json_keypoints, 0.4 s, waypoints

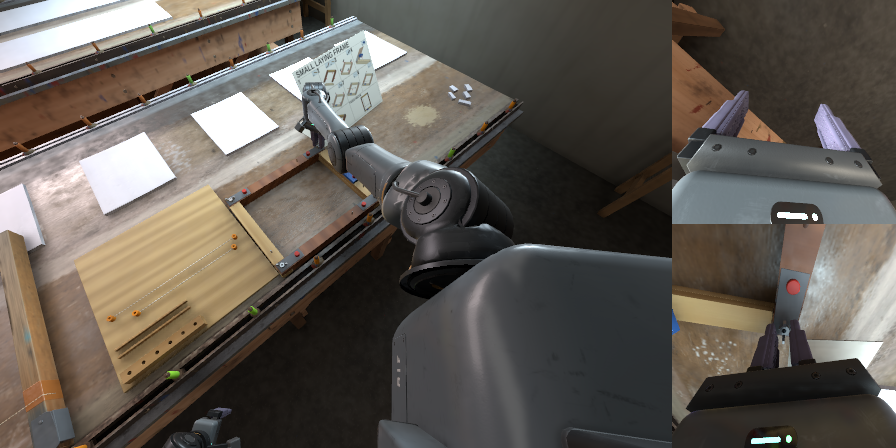R 330 -832 849, 0 0 -100, 93 -37 0, 20. L 463 128 693, 0 0 -100, 0 100 0, 94. Base. Head -83 60. Camera 168 -66 1564, 6 -49 -87, -99 -12 0
{"right": {"points": [330.3, -832.0, 968.5, 311.8, -824.8, 848.5, 348.6, -839.4, 848.5]}, "left": {"points": [463.2, 128.0, 813.3, 463.2, 185.0, 693.3, 463.2, 71.0, 693.2]}, "base": [0.0, 0.0, 0.000], "head": [-1.451, 1.052]}

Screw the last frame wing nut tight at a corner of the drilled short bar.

{"right": {"points": [329.9, -832.2, 968.6, 306.7, -848.2, 848.7, 353.0, -817.1, 848.6]}, "left": {"points": [463.1, 128.1, 813.4, 463.1, 185.1, 693.4, 463.1, 71.1, 693.4]}, "base": [0.0, 0.1, 0.000]}
